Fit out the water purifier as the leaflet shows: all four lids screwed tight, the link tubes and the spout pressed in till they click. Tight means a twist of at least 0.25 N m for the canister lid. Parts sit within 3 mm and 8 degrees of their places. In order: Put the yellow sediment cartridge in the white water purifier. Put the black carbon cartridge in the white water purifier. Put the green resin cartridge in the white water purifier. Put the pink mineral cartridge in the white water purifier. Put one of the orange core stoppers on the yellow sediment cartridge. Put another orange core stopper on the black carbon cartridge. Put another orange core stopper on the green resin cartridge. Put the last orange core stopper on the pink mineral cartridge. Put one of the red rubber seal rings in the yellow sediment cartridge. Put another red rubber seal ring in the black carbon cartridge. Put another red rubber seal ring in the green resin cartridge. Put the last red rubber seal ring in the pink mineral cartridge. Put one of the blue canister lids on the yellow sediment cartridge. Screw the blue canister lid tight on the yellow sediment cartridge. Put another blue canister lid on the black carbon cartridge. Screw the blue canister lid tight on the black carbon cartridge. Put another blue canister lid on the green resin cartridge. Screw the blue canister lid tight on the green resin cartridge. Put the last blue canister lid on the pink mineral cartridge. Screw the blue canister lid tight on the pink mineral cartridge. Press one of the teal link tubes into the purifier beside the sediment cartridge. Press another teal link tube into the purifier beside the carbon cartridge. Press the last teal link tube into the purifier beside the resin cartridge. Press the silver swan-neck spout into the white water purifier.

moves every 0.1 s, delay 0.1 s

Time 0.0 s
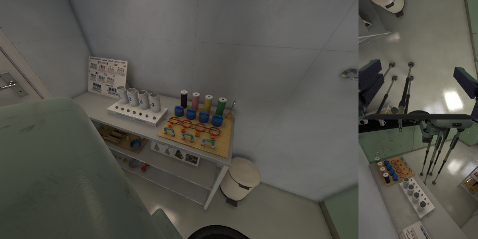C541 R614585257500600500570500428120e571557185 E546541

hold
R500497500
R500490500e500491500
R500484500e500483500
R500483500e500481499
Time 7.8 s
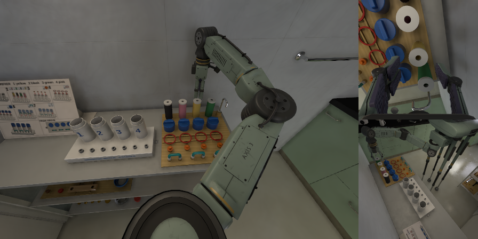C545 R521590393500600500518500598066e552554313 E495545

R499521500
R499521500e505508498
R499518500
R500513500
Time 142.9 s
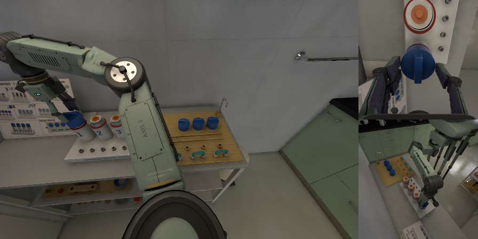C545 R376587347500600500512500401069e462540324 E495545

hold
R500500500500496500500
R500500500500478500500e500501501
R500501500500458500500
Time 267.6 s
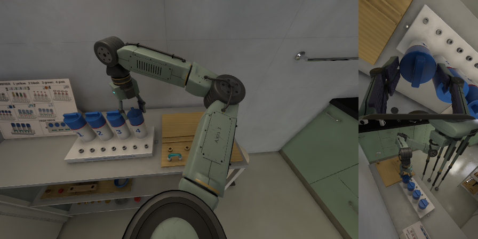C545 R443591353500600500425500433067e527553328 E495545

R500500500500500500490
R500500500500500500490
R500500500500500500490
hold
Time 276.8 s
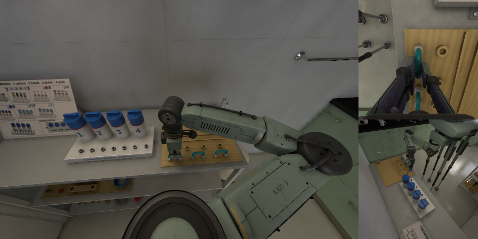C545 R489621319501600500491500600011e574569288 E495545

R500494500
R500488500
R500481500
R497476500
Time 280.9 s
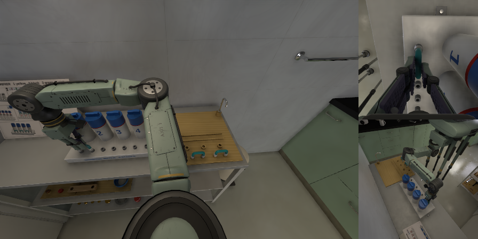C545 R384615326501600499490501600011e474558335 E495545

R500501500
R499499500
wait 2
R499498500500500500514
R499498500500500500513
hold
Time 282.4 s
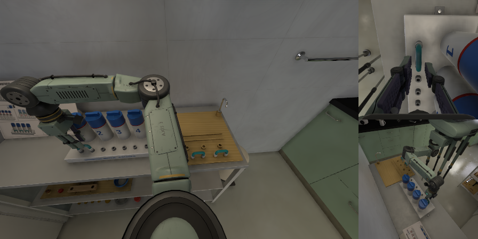C545 R387609326501600499490501600027e475555334 E495545

R546491498
R552496499e550498502
R554498499500501499500e553496498
R554499498e553498495
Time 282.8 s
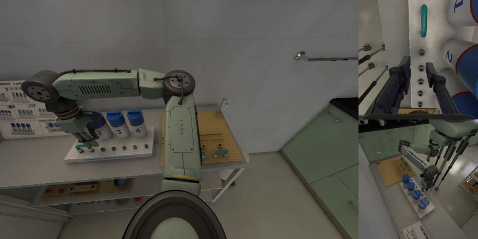C545 R407605325501600500491500600028e493552335 E495545

R554499498e553501492
R556498498e555504489
R554498498e553506486
R555498498e554507482
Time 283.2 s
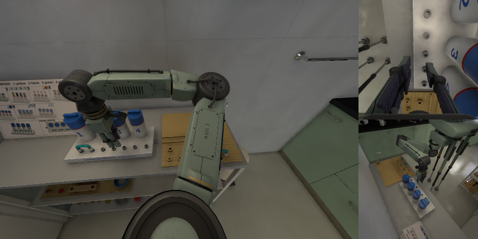C545 R428604325501600500491500600028e517552331 E495545

R554498498499500500500e552510478
R555498498e552511473
R554499498e549512470
R554498498e549503462
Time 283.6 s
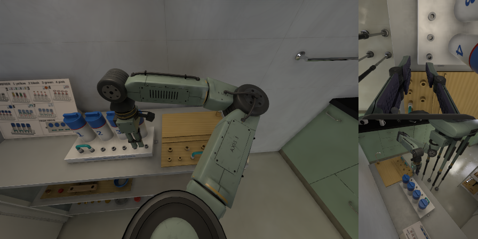C545 R452603324500600500491500600028e541557322 E495545

R555498498e548497454
R555498498e544500451
R555498498500501499500e540498445
R555498499e535498443
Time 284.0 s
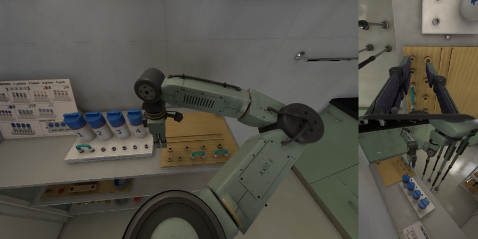C545 R479602323500600500492500600028e562558302 E495545

R554498498e529496441
R553499498e524500443
R552499498e518497443
R546503499e512500453
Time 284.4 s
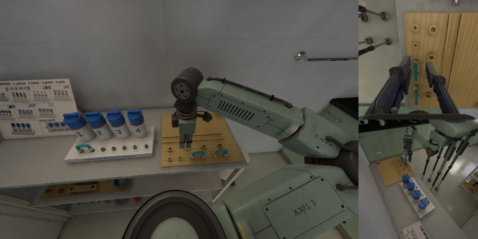C545 R503602322500600500492500600028e576558277 E495545

R533510499e508509471
R520515500e506511483
R509515500500500500500
R502511500
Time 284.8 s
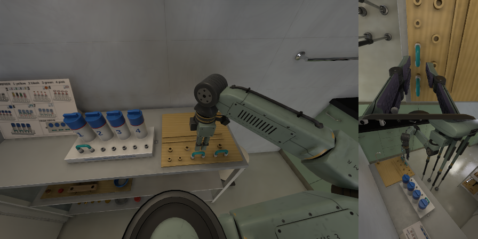C545 R516606322500600500492500600028e580561261 E495545

R500505500
hold
R500501500
hold
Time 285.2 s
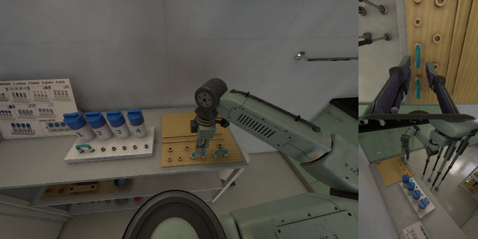C545 R516608322500600500492500600028e581563261 E495545

hold
hold
R500505500
R500512500500499500500
R501518499
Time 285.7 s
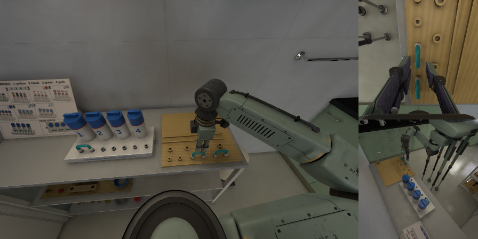C545 R516609322500600500492500600028e581563261 E495545

R501520499
R501519500e501507498
R500517500
R500511500
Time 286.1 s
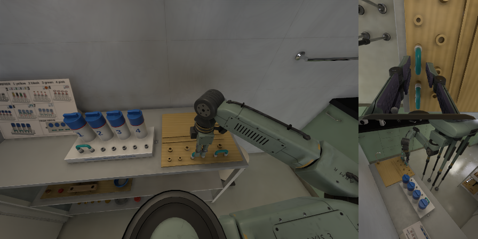C545 R516617321500600500491500600028e582568260 E495545

R500506500
R500503500
hold
hold
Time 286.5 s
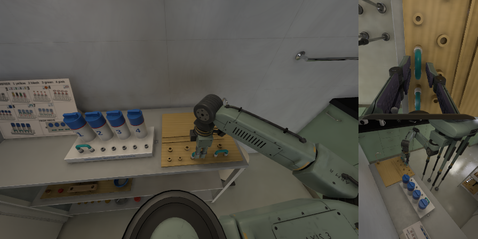C545 R516621321500600500491500600028e582569260 E495545

R500500500500499500472
hold
hold
hold
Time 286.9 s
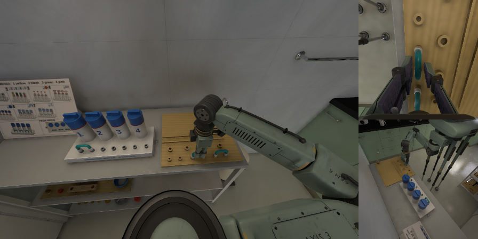C545 R516621321500600500491500600018e582569260 E495545

hold
hold
hold
hold
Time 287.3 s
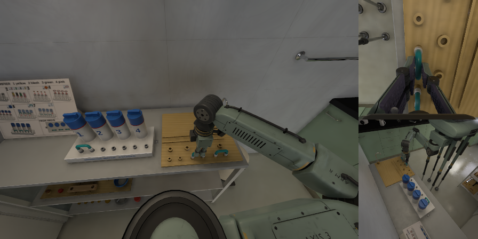C545 R516621321500600500491500600011e582569260 E495545

hold
hold
R500494500
R500487500
R500480500
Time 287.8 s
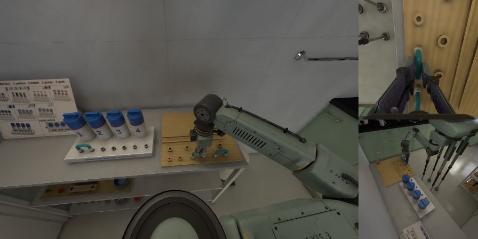C545 R516621321500600500491500600011e582569260 E495545

R498475500
R486473501e495479512
R471475502e491474525
R458481503e486474538
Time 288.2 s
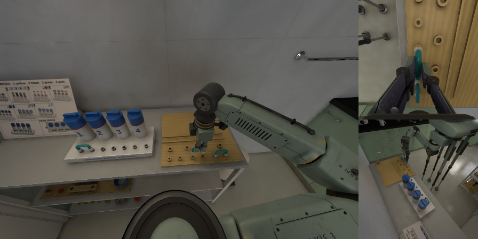C545 R515611321500600500491500600011e581563262 E495545

R451489504e481476545
R447494504e476477548
R446496503e472478547
R446496503e469483547
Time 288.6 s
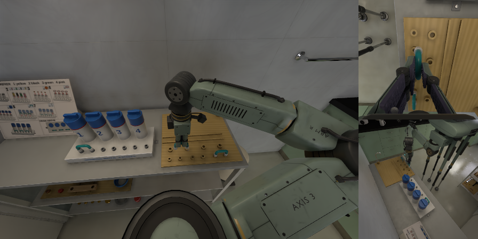C545 R496604323501600500491500600011e572552281 E495545

R445496504e465496554
R446497504e462502553
R447497504e458507551
R447497503e455503544
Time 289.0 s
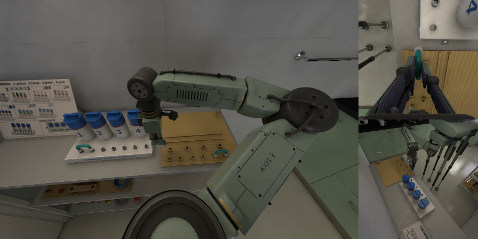C545 R469602324501600500490500600011e556547304 E495545

R446497504e452496537
R445496504e448504537
R446496504e448504531
R447497504
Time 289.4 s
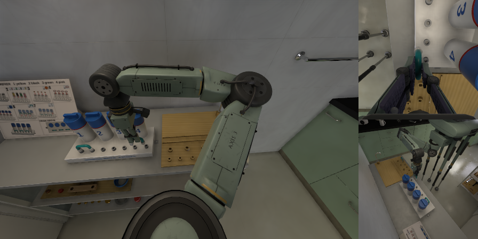C545 R445601326501600500491501600011e535548323 E495545

R448497503
R447499503
R451503504e453497509
R461509504e463500506
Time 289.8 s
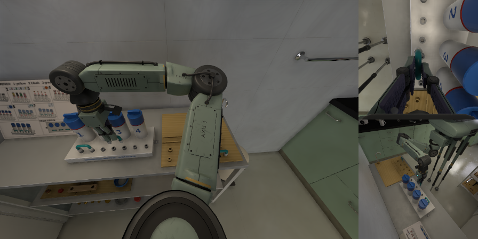C545 R422599327501600499491501600011e511547331 E495545

R473513503e475505505
R486515502e488505503
R496513501e498505502
R500507500
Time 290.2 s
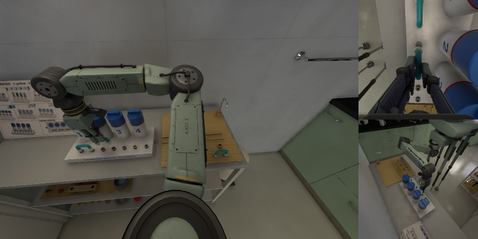C545 R409605328501600500491500600011e499548333 E495545

R501504501
hold
hold
hold
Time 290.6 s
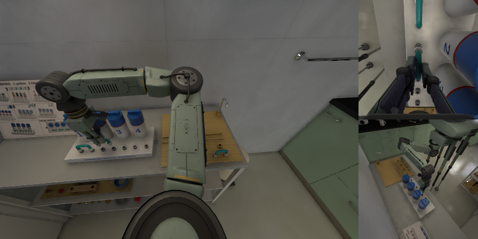C545 R409607328500600500491500600011e499549334 E495545

R501505500
R501511499501501500500
R501514499
R500513500
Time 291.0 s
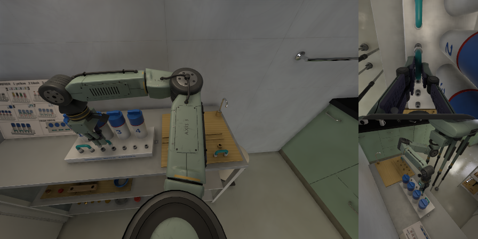C545 R409610328500600501491499600011e499550334 E495545

R500512501
R500511500
R500508500
R500505500
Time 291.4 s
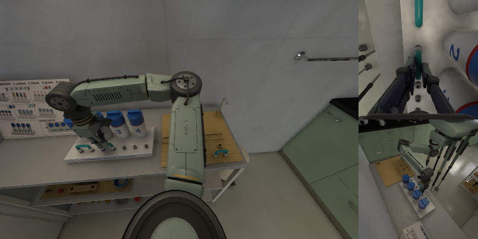C545 R409615328500600501491499600011e499553335 E495545

hold
hold
R500501500e500497499
R500498500e500495498
hold
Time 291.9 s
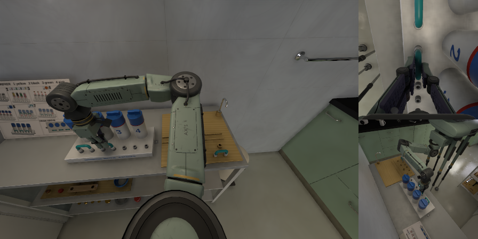C545 R409615328500600501491499600011e499553335 E495545

hold
hold
R500498500500500500514
R500498500500500500513
hold
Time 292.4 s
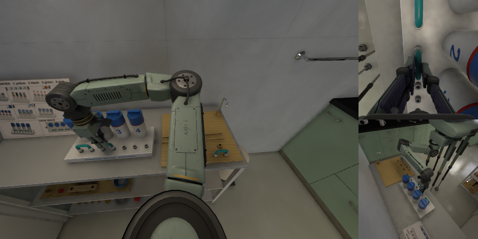C545 R409615328500600501491499600011e499552335 E495545

hold
hold
hold
R501495500500500499504
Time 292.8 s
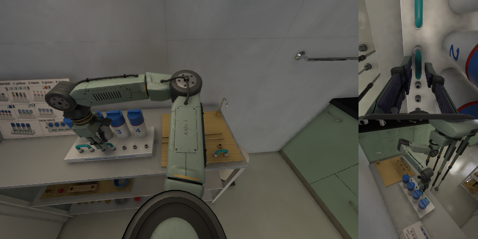C545 R409614328500600501491499600024e499552335 E495545

R501486500
R507478499
R520474499
R534479499e535490492
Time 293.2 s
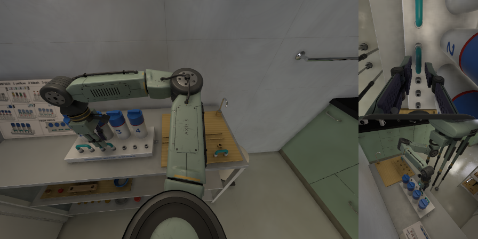C545 R410609328501600501491499600024e500550334 E495545

R547489499e547494489
R552496498e552501487
R555498498499500500500e555505483
R556499498e555508480
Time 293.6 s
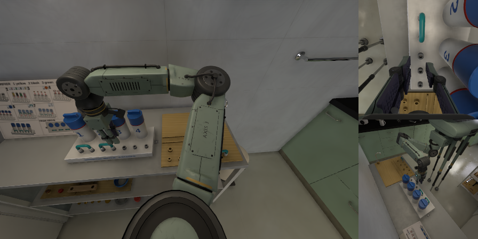C545 R429603328500600501491499600028e519548329 E495545

R556500498e552510477
R555500498e551510473
R556499498e549512469
R556499498e547514465
